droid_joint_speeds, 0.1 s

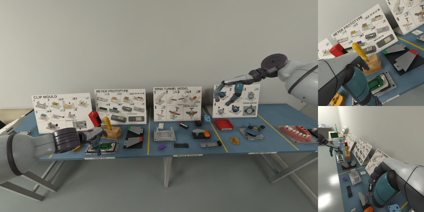R joints 90 73 -73 94 123 -71 -20, 615 -385 346, -29 30 -91, 72 69 0, 34, tips 21 31 153, 30 86 154, 6 86 154. L joints 66 80 -82 129 32 -53 71, 529 336 99, 4 -5 -100, -100 -2 -3, 72, tips 22 3 154, 22 -124 155, 9 -55 93. Torso joints 555. Base. Camera 133 -3 688, 79 -3 -61, -4 -100 0

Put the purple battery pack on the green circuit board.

[0.03, 0.01, 0.02, 0.02, 0.00, -0.01, 0.02, 0.71, 0.000, 0.000, 0.000, 0.000, 0.000, 0.000, 0.000, 0.000, 0.000, 0.09, -0.39, -0.12, 0.20, -0.38, -0.49, 0.72, 0.50, 0.001, -0.029, -0.005, 0.000, 0.035, 0.000, 0.000, 0.000, 0.000, -0.007, 0.000, 0.000, 0.00]
